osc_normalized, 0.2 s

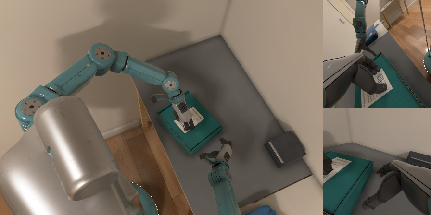R 514 -144 50, 8 57 -82, 99 -13 0, 90, tips 15 -5 124, 21 100 126, 4 99 126. L 486 21 86, -1 -3 -100, 7 100 -3, 42, tips 15 -18 125, 21 -75 125, 4 -75 125. Base. Camera 89 -273 1254, 30 32 -90, 73 -68 0

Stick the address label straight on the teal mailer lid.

[0.000, 0.000, 0.000, 0.000, 0.000, 0.000, -0.86, 0.000, 0.000, 0.000, 0.000, 0.000, 0.000, 0.000, 0.000, 0.000, 0.001, 0.001, -0.032, 0.006, 0.000, -0.006, 0.13, 0.000, 0.000, 0.000, 0.000, 0.000, 0.000, 0.000, 0.000, 0.000, 0.000, 0.000, 0.000]
